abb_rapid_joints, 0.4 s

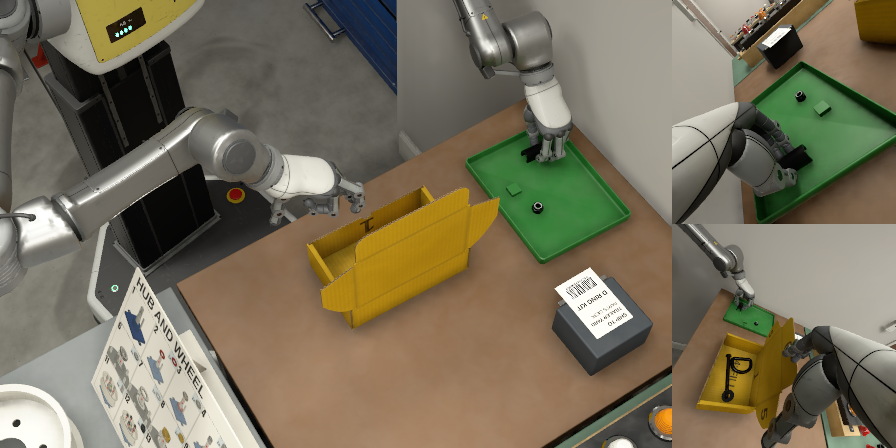R joints 73 54 -69 127 65 -58 36, 565 -30 327, 0 0 -100, 55 84 0, 104, tips 9 -10 133, 26 112 135, 7 113 135, -11 43 72. L joints 16 61 -37 89 56 -35 9, 606 490 20, 0 0 -100, -96 28 0, 19, tips 15 -31 134, 26 -66 135, 6 -66 135, -11 -44 66. Torso joints 851. Base. Camera 1268 -539 1646, -42 33 -85, 68 73 -5
T_ROB_R: MoveAbsJ [73.1,53.9,-68.9,126.7,65.0,-58.1,36.4], vmax, fine, tool0;
T_ROB_R: g_MoveTo 103.7;
T_ROB_R: Set_thumb [8.8,-10.0,133.0];
T_ROB_R: Set_index [26.1,112.3,134.9];
T_ROB_R: Set_middle [7.0,112.8,135.0];
T_ROB_R: Set_ring [-10.6,43.3,71.7];
T_ROB_L: MoveAbsJ [16.2,61.5,-37.4,89.0,56.1,-35.0,8.9], vmax, fine, tool0;
T_ROB_L: g_MoveTo 18.7;
T_ROB_L: Set_thumb [15.4,-31.4,134.2];
T_ROB_L: Set_index [25.9,-66.3,135.1];
T_ROB_L: Set_middle [6.4,-66.3,134.8];
T_ROB_L: Set_ring [-10.7,-43.7,65.8];
Set_torso [851.1];
Set_base [0.0,0.0,0.0];

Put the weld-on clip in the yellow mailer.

T_ROB_R: Set_thumb [8.4,-10.1,133.2];
T_ROB_R: Set_index [26.0,112.6,135.0];
T_ROB_R: Set_middle [6.5,112.6,134.8];
T_ROB_L: MoveAbsJ [15.9,62.1,-37.0,90.2,56.0,-35.4,9.6], vmax, fine, tool0;
T_ROB_L: g_MoveTo 3.8;
T_ROB_L: Set_thumb [17.1,-53.9,126.6];
T_ROB_L: Set_index [24.5,-56.4,132.0];
T_ROB_L: Set_middle [5.9,-56.4,130.8];
T_ROB_L: Set_ring [-10.7,-45.0,60.8];
